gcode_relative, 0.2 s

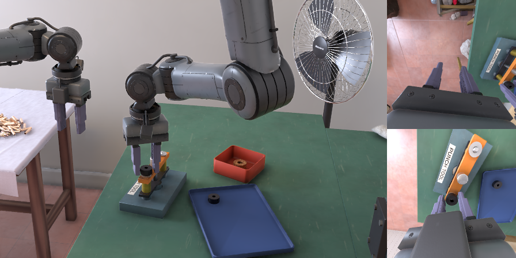R 232 -53 107, 1 0 -100, 56 -83 0, 34. L 284 167 154, 0 0 -100, 0 -100 0, 42. Base. Camera -756 -457 702, 87 26 -42, 30 -95 3

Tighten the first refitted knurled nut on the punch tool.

T1 G91 G1 X0.9 Y0.0 Z-1.0 A0.0 B-0.1 C24.0 S34.1
